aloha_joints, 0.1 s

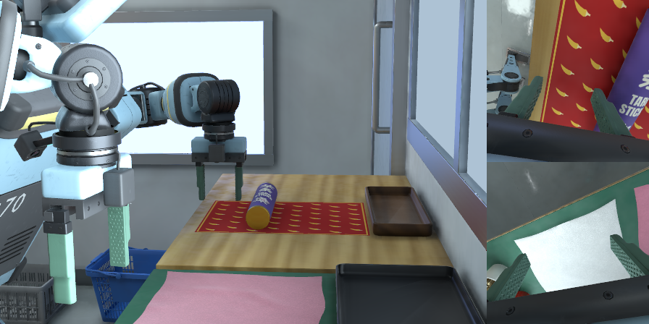R joints 11 124 26 116 118 -76 37, 439 -362 137, 0 0 -100, 0 100 0, 110. L joints -18 82 60 138 92 -99 -38, 321 407 47, 0 0 -100, 98 18 0, 67. Torso joints 299. Base. Camera 813 -1035 391, -29 94 -18, 96 29 -1
[-0.317, 1.429, 1.042, 2.411, 1.607, -1.723, -0.667, 0.61, 0.199, 2.159, 0.451, 2.026, 2.059, -1.334, 0.644, 1.00, 0.299, 0.000, 0.000, 0.000]

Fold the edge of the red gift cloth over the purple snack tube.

[-0.324, 1.424, 1.031, 2.415, 1.592, -1.712, -0.668, 0.31, 0.199, 2.160, 0.451, 2.026, 2.059, -1.334, 0.644, 1.00, 0.299, 0.000, 0.000, 0.000]
